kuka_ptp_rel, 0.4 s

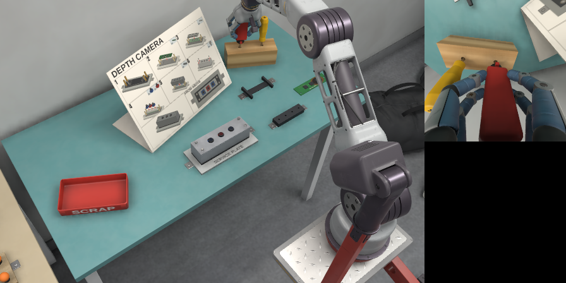R joints 14 47 62 -2 51 -83, 1077 -195 154, 33 -11 -94, 33 94 1, 33, tips 19 -20 146, 18 29 146, -18 25 146, -18 -25 146. Torso joints 333. Camera 92 653 1150, 50 -36 -79, -59 -81 0

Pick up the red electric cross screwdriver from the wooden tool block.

PTP_REL {A1 -0.02, A2 -1.35, A3 -3.37, A4 0.12, A5 4.70, A6 -0.19}
GRIP(18.4)
